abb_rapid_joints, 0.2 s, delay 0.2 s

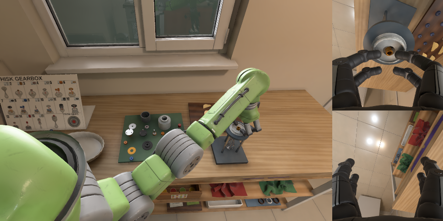R joints 30 -1 92 27 106 164 25, 473 -426 185, 0 0 -100, 64 77 0, 126, tips 18 -74 147, 18 74 147, -18 74 147, -18 -74 147. L joints -22 26 66 22 48 -123 -68, 626 -52 186, 19 -18 -97, 69 72 0, 23, tips 19 20 131, 18 -19 131, -18 -19 131, -18 19 131. Torso joints 707. Base. Head 28 46. Camera 106 36 716, 61 33 -72, 47 -88 0
T_ROB_R: MoveAbsJ [30.2,-0.6,92.0,26.8,105.9,163.9,25.5], vmax, fine, tool0;
T_ROB_R: g_MoveTo 126.1;
T_ROB_R: Set_thumb [18.4,-73.8,146.7];
T_ROB_R: Set_index [18.4,73.7,146.7];
T_ROB_R: Set_middle [-18.4,73.7,146.7];
T_ROB_R: Set_ring [-18.4,-73.7,146.7];
T_ROB_L: MoveAbsJ [-22.3,26.0,65.6,21.5,48.2,-122.7,-67.5], vmax, fine, tool0;
T_ROB_L: g_MoveTo 22.6;
T_ROB_L: Set_thumb [18.5,19.5,130.6];
T_ROB_L: Set_index [18.4,-19.1,130.8];
T_ROB_L: Set_middle [-18.4,-18.8,130.9];
T_ROB_L: Set_ring [-18.4,18.7,131.0];
Set_torso [707.4];
Set_base [0.0,0.0,0.0];
Set_head [28.0,45.8];

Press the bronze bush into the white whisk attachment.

T_ROB_L: MoveAbsJ [-22.1,27.1,66.4,20.5,49.0,-124.0,-66.8], vmax, fine, tool0;
T_ROB_L: g_MoveTo 52.6;
T_ROB_L: Set_thumb [18.5,35.2,135.2];
T_ROB_L: Set_index [18.4,-36.8,136.8];
T_ROB_L: Set_middle [-18.4,-37.1,136.9];
T_ROB_L: Set_ring [-18.4,37.0,137.1];
